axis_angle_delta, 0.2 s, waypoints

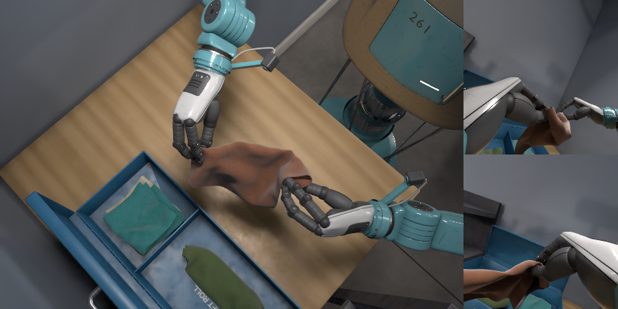R 575 -163 1139, 45 46 -77, 87 -1 50, 0, tips 15 38 125, 21 52 126, 3 51 126. L 510 -12 1146, 7 -99 -10, -91 -2 -41, 0, tips 13 -40 125, 22 -50 126, 4 -50 126. Base. Camera 682 9 1773, -22 -20 -96, -69 72 1

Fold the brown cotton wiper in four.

right position: -0.1 -0.1 0.0; gripper: 0.0; thumb: 0.1 1.7 -0.6; index: -0.1 -0.9 -0.4; middle: 0.1 -0.5 -0.3
left position: -0.1 0.0 0.7; rotation: 0.81 -0.29 -0.51 3.9; thumb: 0.4 -1.9 -0.7; index: -0.3 1.3 -0.6; middle: 0.1 0.7 -0.4
base: 0.0 0.0 0.0
